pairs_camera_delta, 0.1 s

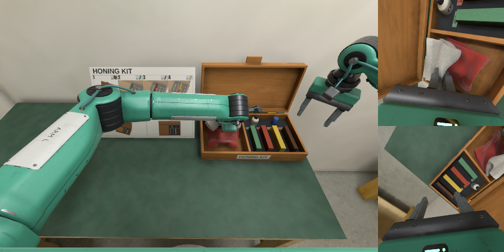R 404 -29 572, -1 66 75, -80 -45 39, 70. L 144 -18 737, 1 17 99, 0 99 -17, 13. Base. Head 0 48. Camera 1434, 0 -66 -75

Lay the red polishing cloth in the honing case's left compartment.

R: position x=+0 y=+0 z=+0 | L: position x=+0 y=+34 z=-3 rotation rx=-1.1 ry=+0.0 rz=+0.0 grip=-4 | base forward=+0 left=+0 turn_left=+0.0
